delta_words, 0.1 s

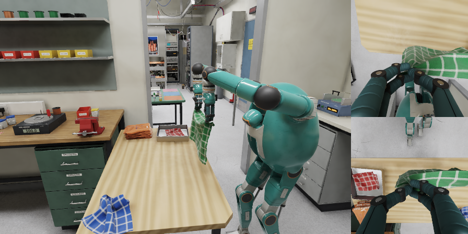R 130 342 1201, 0 100 0, 14 0 -99, 0, tips 0 -3 141, 12 9 145, -12 5 144. L 161 346 967, 0 100 1, -13 -1 99, 0, tips 0 5 142, 12 -7 144, -12 3 140. Base. Camera 668, -1 32 95, 100 2 0

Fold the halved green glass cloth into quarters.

R right 0 tipaway 0t500520488i500478489m500482490 L right 1 tipaway 0t500477484i500520490m500509495 B450497501
